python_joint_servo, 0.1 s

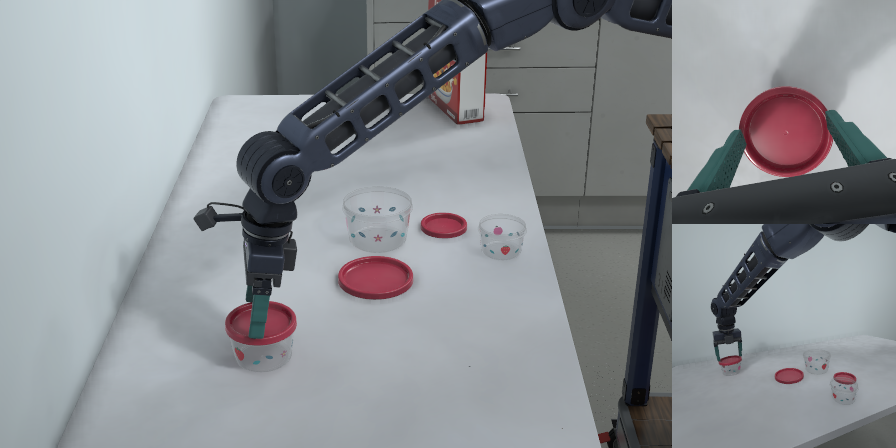R joints -34 66 -4 51 0 54 22, 1007 447 81, 17 3 -98, 17 -98 0, 86. Camera 801 1687 866, 6 -89 -46, -100 -5 -3
arm.servo_j([-0.592, 1.147, -0.075, 0.885, 0.002, 0.948, 0.391])
arm.gripper.move(0.086)

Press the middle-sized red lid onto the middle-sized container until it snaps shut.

arm.servo_j([-0.592, 1.147, -0.076, 0.888, 0.001, 0.941, 0.391])
